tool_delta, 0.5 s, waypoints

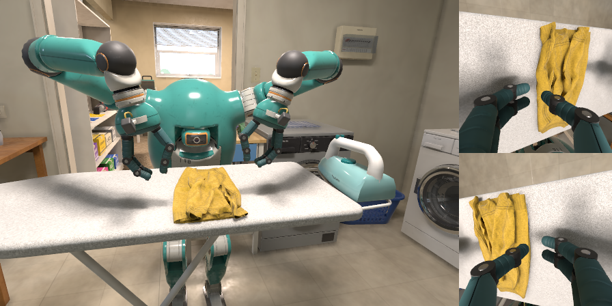R -163 197 541, 24 97 5, -96 25 -16, 18, tips 0 -18 146, 12 17 147, -12 17 147. L 66 188 617, -34 94 -6, -93 -35 -14, 16, tips 0 17 145, 12 -16 146, -12 -16 147. Camera 1165, 1 28 96, 100 -2 0

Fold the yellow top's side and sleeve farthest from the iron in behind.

R479518490502499500501t500500500i500500500m500500500 L500500499500500500501t500501500i500500500m500500500
